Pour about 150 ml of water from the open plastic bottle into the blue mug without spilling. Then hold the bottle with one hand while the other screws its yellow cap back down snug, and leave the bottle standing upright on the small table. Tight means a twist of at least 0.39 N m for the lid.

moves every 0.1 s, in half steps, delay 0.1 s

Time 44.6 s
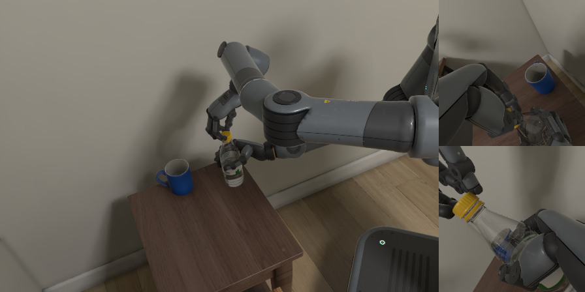C541 R473716478420517443442500582024t518525622i525567623m506564623r485572619e610694499 L478689483500600501592500539004t520464623i523455620m506432626r486441621e515622406

Ri501489498m500496498r498498500
Ri501489497r498497500 Lt498466483m500521491r501508496
Rt501517496i500487497r498497500
Ri500488497r498497499 Lt497466483
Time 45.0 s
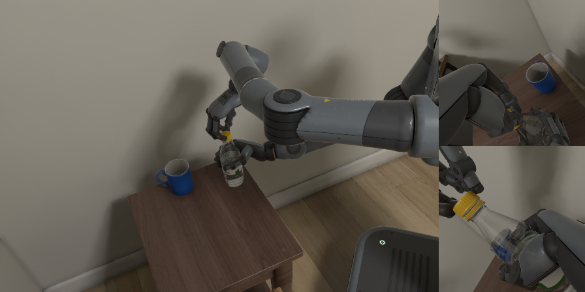C541 R473716478419517444443500582023t518526622i525567623m506564622r485572620e610694499 L478689483500600501589500545004t519465623i523456620m506432625r486441621e515622407

Ri501489498r498497499 Lt498480493i500506497m500512496r500505498
Ri501488497r498497499 Lt500498500i500501500m500501500r500501500
Ri500488497r498497500 Lt500501500i500499500m500499500r500499500
Ri500488497r498497500 Lt500501499i500498500m500499499r500498500
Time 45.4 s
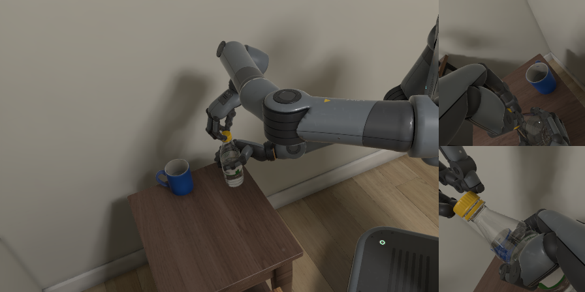C541 R473716478419517444443500582022t518526622i525567623m506564622r485572620e610694499 L478689483500600501589500545007t520467624i523455620m506430626r486441621e515622407

Ri501489498r498497500 Lt499501499i500497500m500499499r500497500
Ri501489498r498497499 Lt499502500i500497501m500498500r500496500
Ri501489498r498497499 Lt499509500i501485503m500493500r499490500
Rt501516497i500488498r498497499 Lt497516500i502474504m500489499r499485500
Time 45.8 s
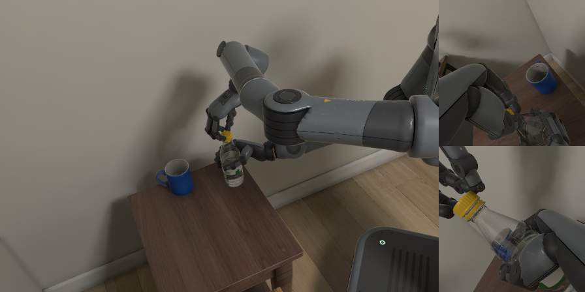C541 R473716477420517443442500582022t518527622i525567623m506564622r485572620e610694499 L477689483500600501589500545014t519470623i524450621m506428626r486436621e515622407

Ri500488497r498497499 Lt497519500i503472503m500490499r499486500
Ri500488497r498497499 Lt498510500i502479501m500495499r499492500
Ri500488497r498497499 Lt499503501i501492501m500501500
Rt501517496i501489498r498497500 Lt500498500m500504500
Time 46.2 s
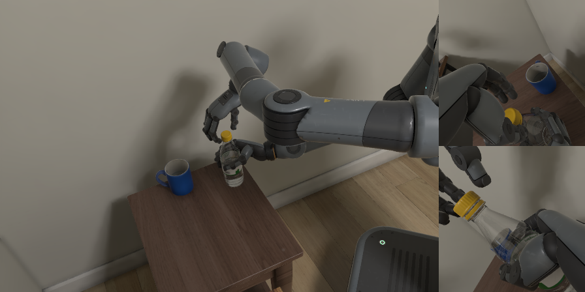C541 R473716478420517443442500582023t517526622i525567623m506564622r485572620e610694500 L477689483500600501589500545049t517485623i526422624m506419624r485423621e515622407

Ri501489498r498497500 Lt500498500
Ri501489498r498497499 Li500501500
Ri500488497r498497499 Lm500501500
Ri500488497r498497499
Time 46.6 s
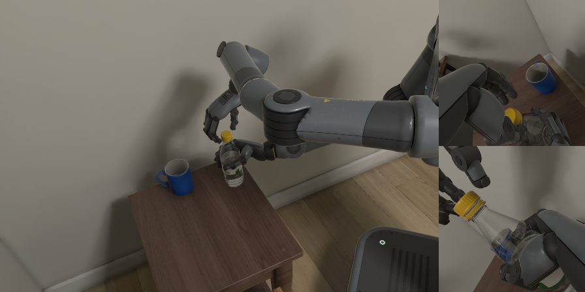C541 R473716478420517443442500582022t517527622i525567623m506564622r485571620e610694500 L477689483500600501589500545045t517484623i526423625m506422624r485423621e515622407

Ri500488498r498497499
Ri500489498r498497499 L502500500500496500500t500498500i500501500r500501500
Rt500516497i500488498r498497499 L504502498504492498500t500493500i500504500m500502500
Ri500487497m500497499r498497500 L504504496506488495500t500499500i500501500m500501500r500502500
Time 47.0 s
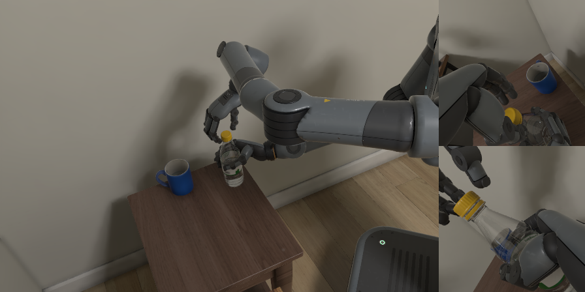C541 R473716478420517443442500582023t517527622i525567623m506564622r485572620e610694499 L478689483501600502588499547042t517482623i526424625m506423624r485423621e515622407

Ri500487497r498497500 L504504496506486495500t500492499i500505499m500503499
Rt501517496i500488497r498497500 L504504498506490497500t500502500i500499500m500501500
R500500502i500488497r498497499 Li500499500
Ri500488497r498497499 L500500500500498500500
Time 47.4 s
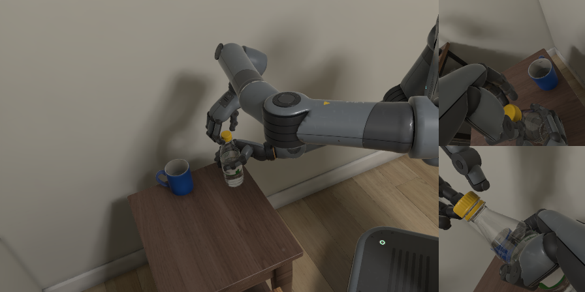C541 R473716478420517443442500582022t517526622i525567623m506564623r485572620e610694499 L479690482502600505584495553038t517480623i526425624m506425624r485425621e515623407

Ri500488497r498497499 Lt500499500i500502500m500502500r500503500
Ri500489498r498497499 Lt500496500i500504500m500505500r500505500
Rt501516497i501489498r498497499 Li500504500r500505500
Ri500489498r498497499 Lt500496500i500504500m500505500r500505500
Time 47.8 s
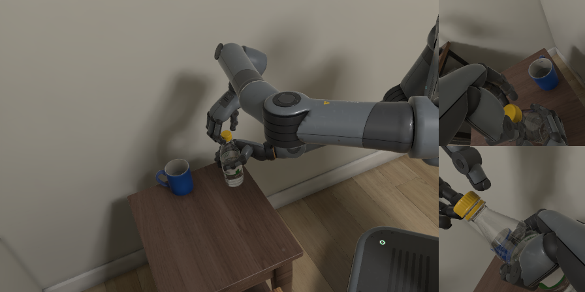C541 R473716478420517443442500582022t517527622i525567623m506564623r485572620e610694499 L479690482502600505584495554033t517478623i526428624m506428625r485429621e515623407

Ri500488497r498497499 Lt500497500i500504500m500499500r500505500
Ri500488497r498497499 Lt500497500i500504500r500505500
Ri500488497r498497499 Lt500497500i500504500r500505500
Rt501517496i501489498r498497500 Lt500497500i500504500r500505500
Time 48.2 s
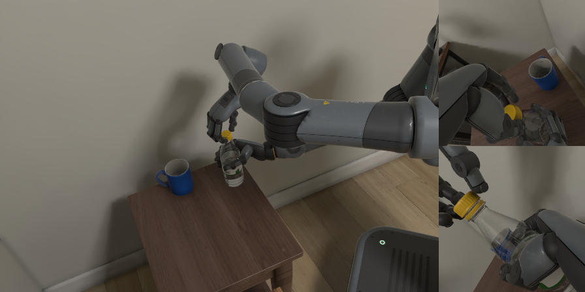C541 R473716478420517443442500582023t517526622i525567623m506564623r485572620e610694500 L478690482502600505584495554028t517475623i525433624m506427625r486435621e515623407

Ri501489498r498497500 Lt500497500i500504500r500505500
Ri501489498r498497500 Lt500497500i500504500r500506500
Ri500488497r498497499 Lt500497500i500504500r500506500
Ri500488497r498497499 Li500502500m500501500r500498500
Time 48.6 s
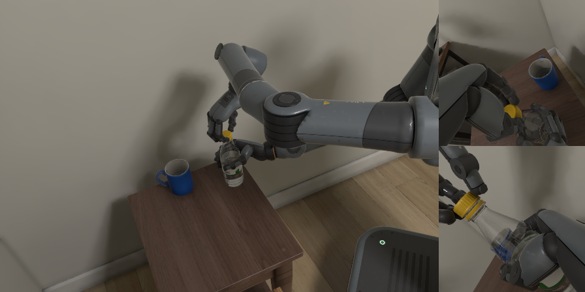C541 R473716478420517443442500582022t517527622i525567623m506564623r485572620e610694499 L478690482502600505584495554024t517472623i525436625m506427625r486442621e515623407

Ri500488497r498497499 Lt501487497i499507498m500504499
Ri500489498r498497499 Lt502482494i499510496m500506498
Ri500489498r498497499 Lt502481494i499510496m500506498r500498500
Ri500489498r498497499 Lt502480493i499512496m500508498
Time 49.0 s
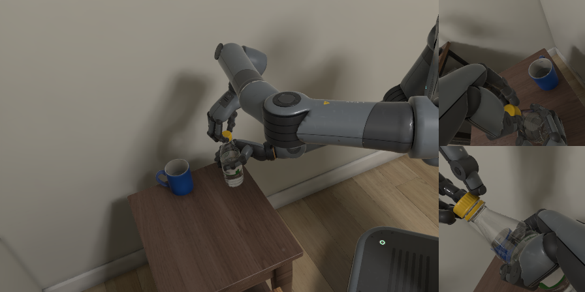C541 R473716478420517443442500582022t516527622i525567623m506564623r485572620e610694499 L478690482502600505584495554018t517468623i525439624m506428624r486438621e515623407

Rt501516497i500488497r498497499 Lt502478491i499512495m500509497
Ri500488497r498497499 Lt502478491
Ri500488497r498497500 Lt502477491i499513496m500512497r500502500
Ri500488498r498497500 Lt502479492r500505498
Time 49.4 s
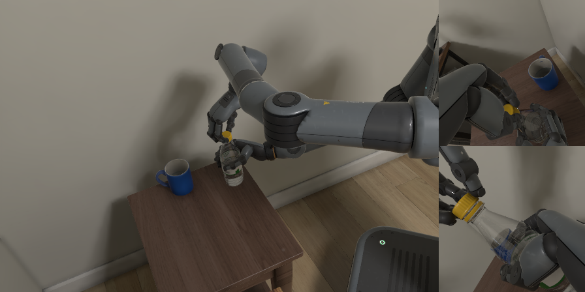C541 R473716478420517443442500582023t516526622i525567623m506564623r485572620e610694499 L478690482502600505584495554015t517466622i525441623m506428624r486437621e515624407

Rt503517497i501489498r498497500 Lr500506498
Rt503517496i500488497r498497499 Lt502477491m500513496
Ri500488497r498497499
Ri500488497r498497499
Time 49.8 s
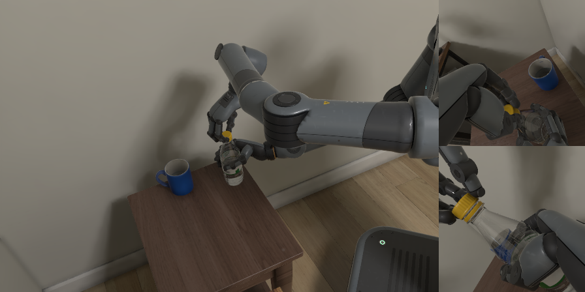C541 R473716478420518443442499582022t516527622i525567623m506564623r485572620e610694499 L478690482502600505584495554014t517466622i524442624m506429625r486439621e515623407

Rt503516497i500488498r498497499
Ri500488498r498497499
Ri500488497r498497500
Ri500487497r498497500
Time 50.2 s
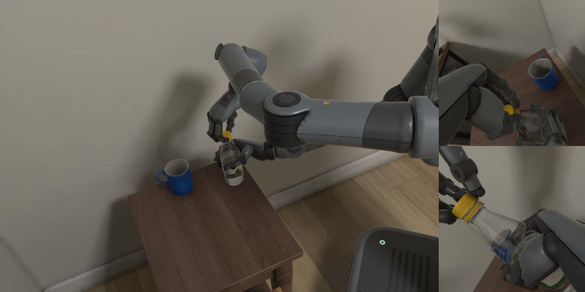C541 R473716478420517443442499582023t516526622i525567623m506564623r485572620e610694499 L478690482502600505584495554014t517466622i524442624m506429625r486439621e515623407

Ri500487497r498497500
Ri500488497r498497499
Ri500488497r498497499
Ri500488497r498497499 L502498498500502500500
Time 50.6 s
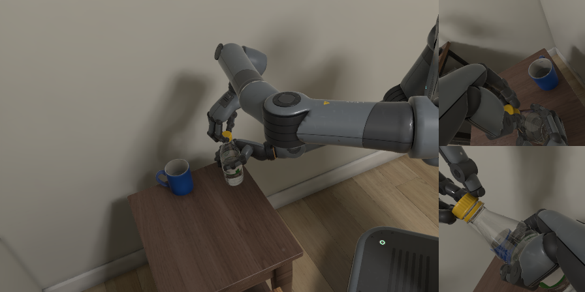C541 R473716478420518443442499582022t516526622i525567623m506564623r485572620e610694499 L478690482502600505584495554014t517466622i524442624m506429625r486439621e515623407

Ri500489497r498497499 L502498500500510500500
Ri500489497r498497500 L502498500500518502500t502474489i499512495m500514495
Ri500489498r498497500 L504498500500524502500t502471487i499514494m500515495
Ri501489498r498497500 L504498500500530502500t502468485i499516493m500516495r500504499
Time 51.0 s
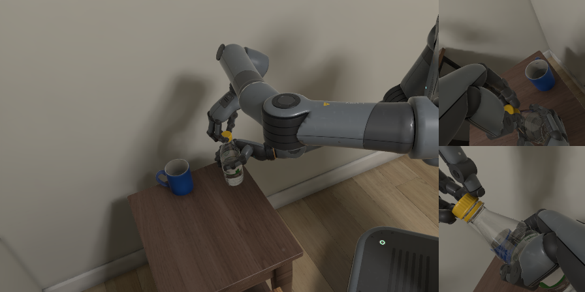C541 R473716478419517443442499582022t516526622i525567623m506564623r485572620e610694499 L479690482502600505590496543013t518466622i524442623m506429625r486440621e514623404

Ri501489498r498497499 L504498500502530502500t502467483i499517492m500517494r500505498
Ri500488497r498497499 L504498500502528502500t501468484
Ri500488497r498497499 L504498500500524502500t500470485i499515493m500518493r500506498
Rt503517496i500488497r498497499 L504498500500522502500
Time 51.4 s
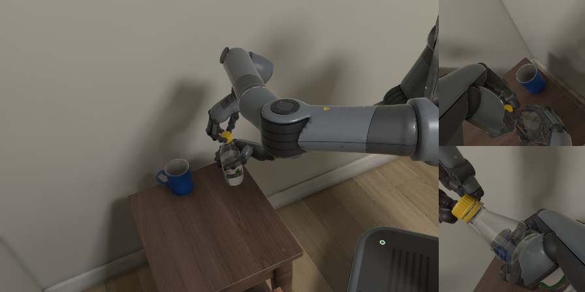C541 R473716478419518444443499582023t516526622i525567623m506564623r485572620e610694499 L479690482501600506597497524009t521462621i524444623m506428625r486440620e513622398

Ri500489498r498497500 L504498500500520502500
Ri500489498r498497500 L504496500500518500500
Ri500489497r498497500 L502496500502516500500t496473486i499516493
Ri500488497m500498499r498497499 L502498500502512500500
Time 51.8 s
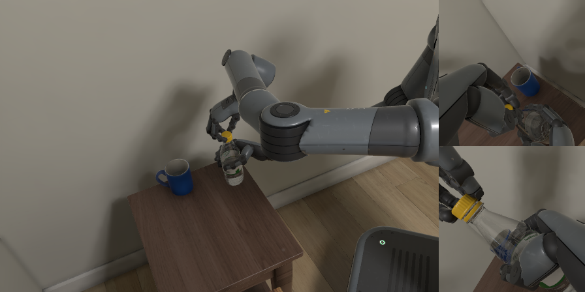C541 R473716478419517444443499582022t517527622i525567623m506564622r485572620e610694499 L480690482501600506599498512009t522461621i524443623m506429625r486442620e512621395

Ri500488497r498497499 L502498500500508500500
Ri500489498r498497499 L502498500500508500500
Ri500489498r498497499 L502496500500508500500t494473486i499517492m500518493
Ri500489498r498497500 L502496500500508500500
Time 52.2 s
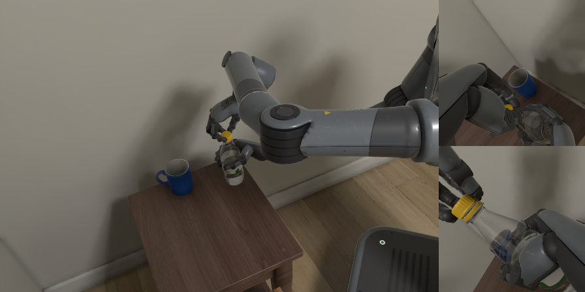C541 R473716478419517444443499582022t517527622i525567623m506564622r485572620e610694498 L480690482501600506600498507008t523461621i524443623m506429624r486443620e512621394

Ri500488497r498497500 L502496500502508500500t492474486
Ri500488497r498497500 L502496500502508500500
R500500500500500500500i500488497r498497499 L500500500500500500500t492473486i498519492m500520493r500503499
Ri500489498r498497499
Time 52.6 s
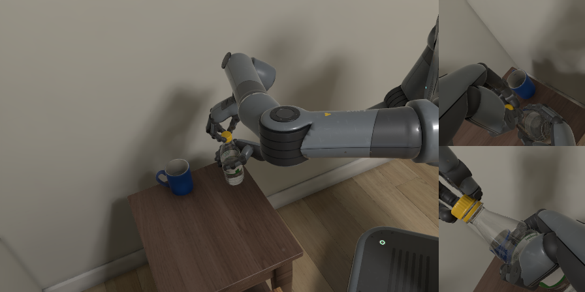C541 R473716478418517445444498583022t517527622i525567623m506564622r485572620e611694497 L480690482501600506600498506008t522461621i524443623m506429624r486443620e512621393

Ri500489498r498497499
Ri500489498r498497500 Lt491472485r500504499
Ri500488498r498497500
Rt502516497i500488498r498497500
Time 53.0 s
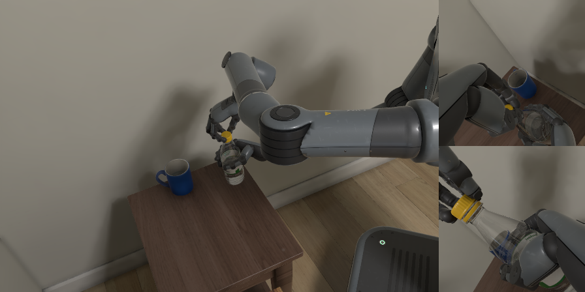C541 R473716478418517445444498583022t517527622i525567623m506564622r485572620e611694497 L480690482501600506600499506008t522461621i524443624m506429625r486443620e512621393

Ri500487497r498497499 L502500500500508500500t490472485i499518492m500520492
Ri500487497r498497499 L504500500500514500500
Ri500487497r498497499 L504500500500518502500t489472485
Rt502517496i500488497m500499500r498497500 L502500500502518502500
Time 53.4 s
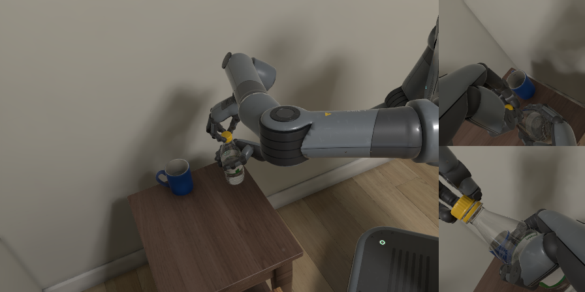C541 R473716478418517446445498583022t517526622i525567623m506563622r485571620e611694497 L480690482501600506600499499008t522461622i524443624m506429625r487443620e512621392

Ri500488497r498497500 L500500500502514500500
Ri500488498r498497500
Ri500489498r498498499
Ri500489498r498498499
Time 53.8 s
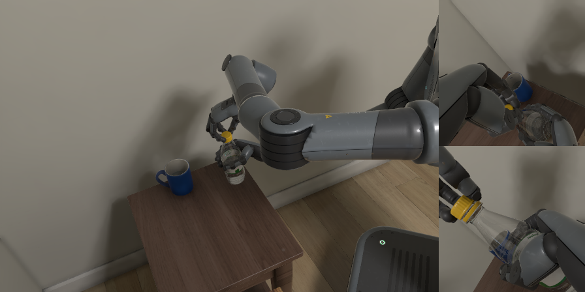C541 R473716478418517446445499583021t517527622i525566623m506563622r485570620e611694497 L480690482501600506600499495008t522461622i524443624m506429625r487443620e512621390

Ri500489497r498498500 Lt493477489i499514494m500516494
R500498498i500489497r498499500 L502498500t495491497i500506498m500506498r500501500
Ri500489498r498499500 L502496500t500501500i500499500m500499500r500499500
Ri501490498r498498500 L500496500i500499500r500498500
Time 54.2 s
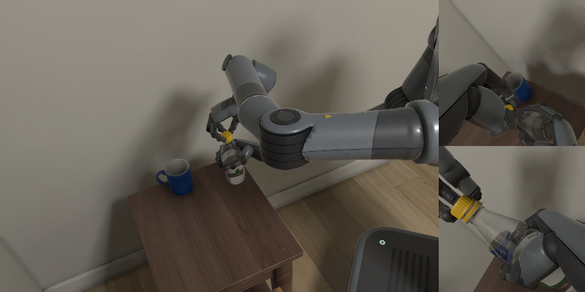C541 R473716478418517445444499583020t517527622i525565622m506563622r485570619e611694497 L481690482501600506600499494011t523463622i525441624m506429625r487443621e512620390

Ri501490498r498498500 L500496500t499501500i500499500m500498500r500497500
R500498498498498502500i500489498r498498500 L500494500t498502500i500499500m500498500r500497500
R498498496i500489498r498497499 L500492500m500498500
R496496496494500505500i500489498r498497499 L500484500t496513501i501489500m500493500r499487500
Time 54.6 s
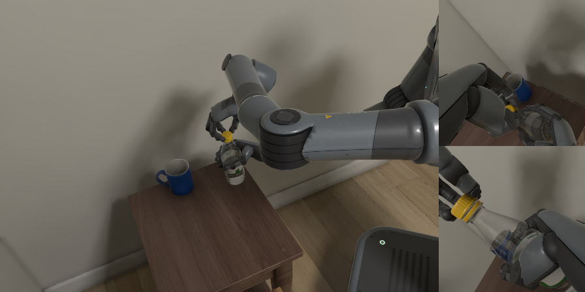C541 R473716478418516444444499583020t517527622i525566623m506563622r485569620e610694499 L480689482501600506600499493016t523465622i525439624m506426625r486439621e512620390

R493496493493500509500i500489498r498498499 L500474498t495510501i501492500m500499500r499491500
R493496493491500509500i500488498r498498500 L504458496t496512501i501489500m500495499r499488500
R493498493491500509500i500488498r498498500 L509444493t497505500i500496500m500499499r500496500
R495500494493500509500i500488497r498499500 L526438479t499509500i501493500m500493499r499493500
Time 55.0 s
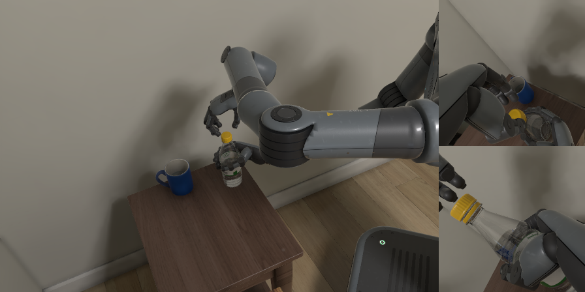C541 R471715476418506444444501583021t516527622i525567623m506563622r485569619e606692503 L481680481501600507600500493036t518477623i526428624m506421624r485427621e512616388

R496502496495500507500t502512498i500490498r499499500 L542440462t499504500i500497500m500497500r500498500
R498502496496500502500t501505499i500496499r499500500 L546444457t499508500i501493500m500492500r499493500
Rt500499500i500501500r500501500 L542454460t500504500i500497500m500496500r500497500
Ri500501500m500502500r500502500 L531468469t500509500i501492500m500492500r499492500
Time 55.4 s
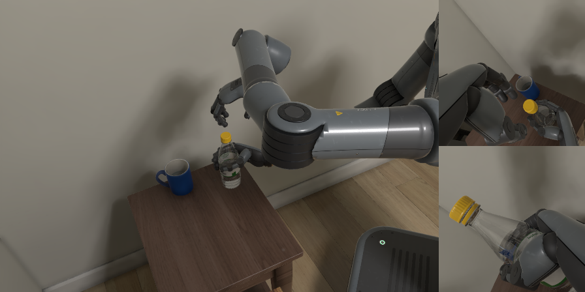C541 R471715475418502443443502582024t516525622i525568623m506563622r485569619e604691503 L490668473501600507600500493050t517484623i526422624m506414624r485421621e513609378

Rt500499500i500501500m500503500r500502500 L522478480t500512500i501488500m500489500r499489500
Ri500501500m500503500r500503500 L511490491m500491500
Rt500497500i500504500m500507500r500505500 Lm500496500
Rt500489501i501512501m500515502r499511501 Lm500502500
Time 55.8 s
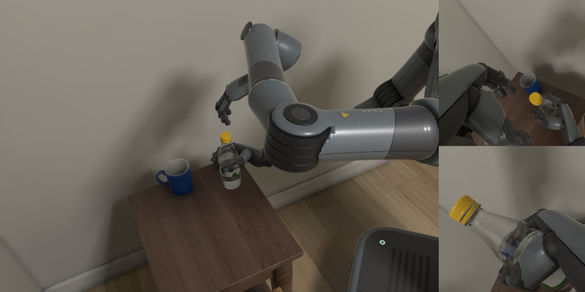C541 R471715475418502443443502582032t516521622i526572623m506567622r485573619e604691503 L493665470501600507600500493071t517495623i527411625m506404624r484411621e514607376

Rt501481501i502519501m500520502r499516501 Lm500504500r500499500
R502500502t501475500i502524500m500522502r498519501 Lm500505500
R504498502t501480500i502524498m500520501r499516500
R504500504t500484498i502523495m500519500r498517500
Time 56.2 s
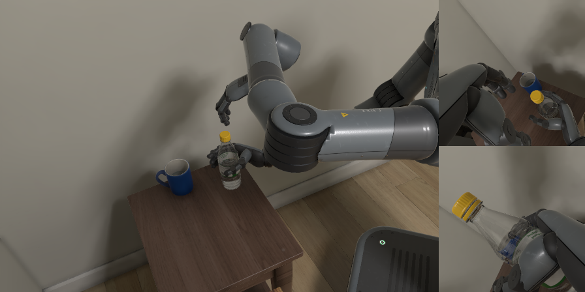C541 R471715476418502443443502582082t517497623i528599624m506592625r483593621e604691504 L493665470501600506600499493070t517496623i528410625m506409624r484410621e514607376

R504500504t500490499i502517495m500515500r499511500
R506498503
Ri500503499r500504500
R504500504i499495502
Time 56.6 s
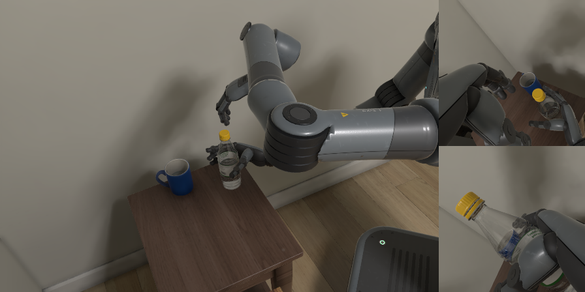C541 R472715476418502443443502582096t517487622i530616619m506606625r482605621e606691504 L493665470501600506600499493070t517496623i527410625m506410624r484410621e514607376

R504500504i499492504
R504500504i499492504
R504500504
R506500501
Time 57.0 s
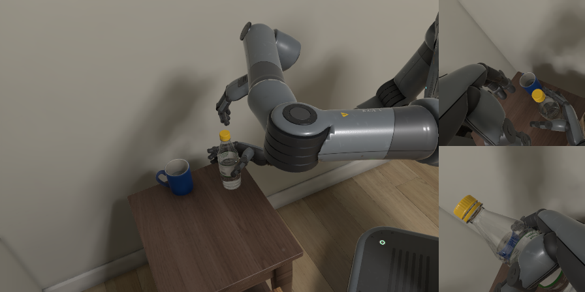C541 R473715477418502443444502583096t517487622i529607623m506607625r482607621e607691505 L493665470501600506600499493070t517496623i527410625m506410624r484410621e514607376

R506500501i500499501
hold
hold
Ri500501500
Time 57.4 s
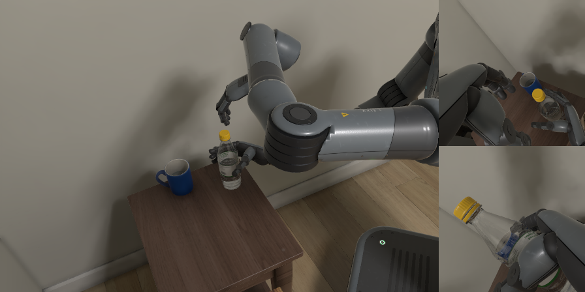C541 R474716478418502443443502582096t517487622i529605624m506607625r482607621e607692505 L493665470501600506600499493070t517496623i527410625m506410624r484410621e514607376

hold
hold
hold
hold
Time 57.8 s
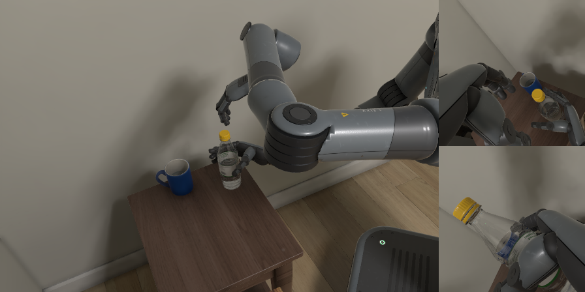C541 R474715478418502443443502582096t517487622i529606623m506607625r482607621e607691505 L493665470501600506600499493070t517496623i528410625m506410624r484410621e514607376

hold
hold
hold
hold
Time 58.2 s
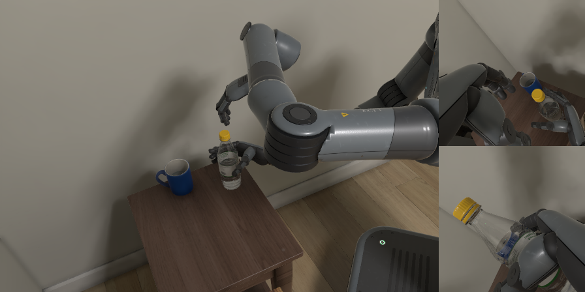C541 R474715478418502443443502582096t517487622i529606623m506607625r482607621e607691505 L493665470501600506600499493070t517496623i527410625m506410624r484410621e514607376

hold
hold
hold
hold
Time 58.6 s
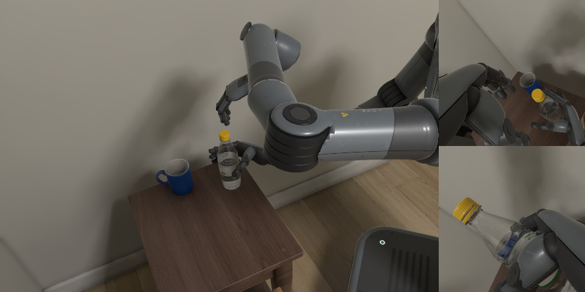C541 R474715478418502443443502582096t517487622i529606623m506607625r482607621e607691505 L493665470501600506600499493070t517496623i528410625m506410624r484410621e514607376

hold
Ri500499500
hold
hold
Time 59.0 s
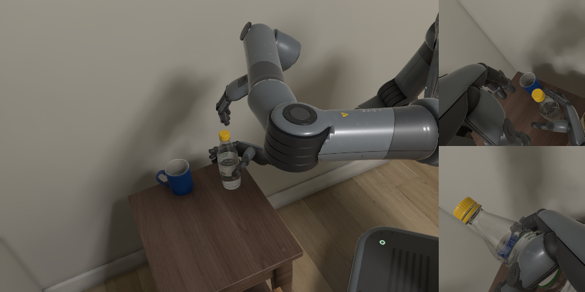C541 R474716478418502443443502582096t517487622i529605624m506607625r482607621e607692505 L493665470501600506600499493070t517496623i527410625m506410624r484410621e514607376

Ri500501500
hold
hold
hold
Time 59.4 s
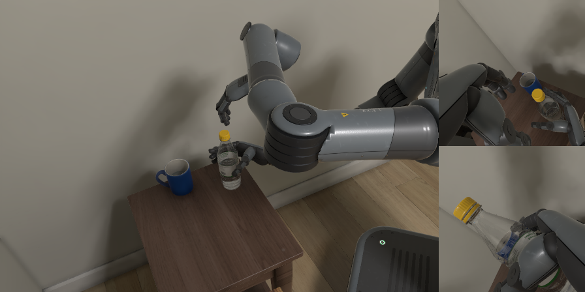C541 R474715478418502443444502582096t517487622i529607623m506607625r482607621e607692505 L493665470501600506600499493070t517496623i527410625m506410624r484410621e514607376

hold
hold
hold
hold
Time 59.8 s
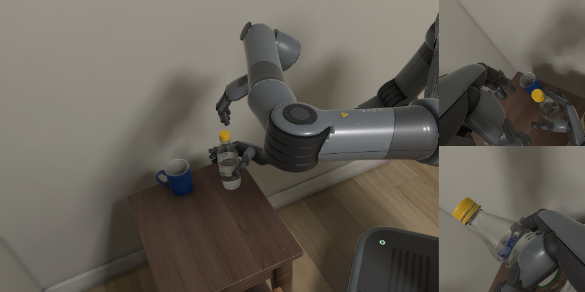C541 R474715478418502443443502582096t517487622i529607623m506607625r482607621e607691505 L493665470501600506600499493070t517496623i527410625m506410624r484410621e514607376

hold
R509500509i500499500
R518498518
R531496529
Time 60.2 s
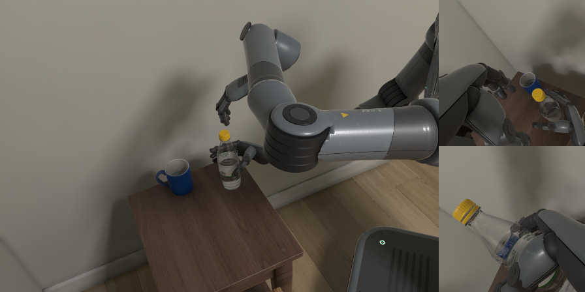C541 R476716479418503443443502582096t517487622i529605624m506607625r482607621e610692507 L493665470501600506600499493070t517496623i527410625m506410624r484410621e514607376

R542492536i500501500
R556488541
R566480542
R566476538
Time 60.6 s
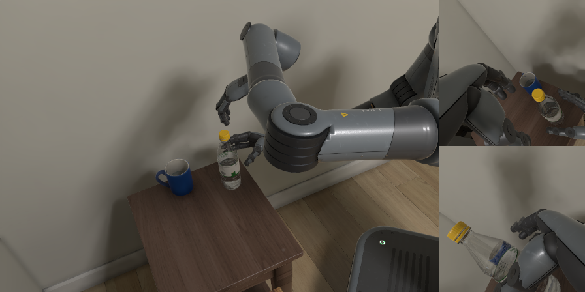C541 R488713488417503444444502583096t517487622i529606623m506607625r482607621e623692513 L493665470501600506600499493070t517496623i528410625m506410624r484410621e514607376

R557474531
R542478522
R525486514
R511494507
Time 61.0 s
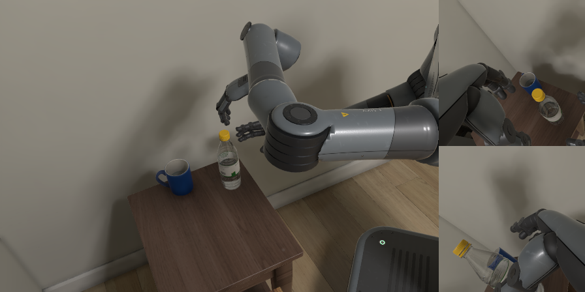C541 R497708494417503444444502583096t517487622i529606623m506607625r482607621e634691517 L493665470501600506600499493070t517496623i527410625m506410624r484410621e514607376

R504498502
hold
hold
hold
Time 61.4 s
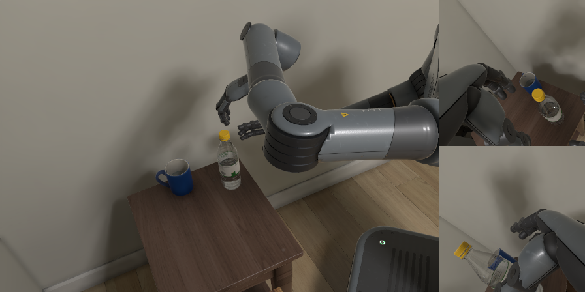C541 R498708494418502443444502582096t517487622i529606623m506607625r482607621e634691517 L493665470501600506600499493070t517496623i528410625m506410624r484410621e514607376

hold
hold
hold
hold
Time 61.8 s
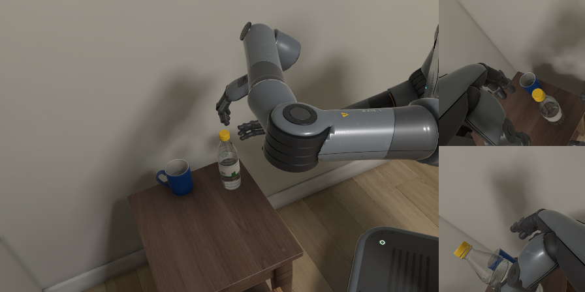C541 R498708494418502443443502582096t517487622i529606623m506607625r482607621e634691517 L493665470501600506600499493070t517496623i527410625m506410624r484410621e514607376

hold
hold
hold
hold
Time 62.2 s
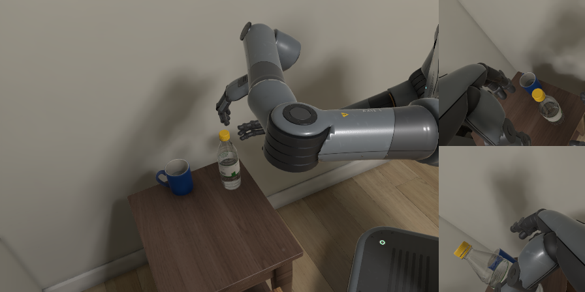C541 R498708494418502443443502582096t517487622i529606623m506607625r482607621e634691517 L493665470501600506600499493070t517496623i528410625m506410624r484410621e514607376

hold
hold
hold
hold
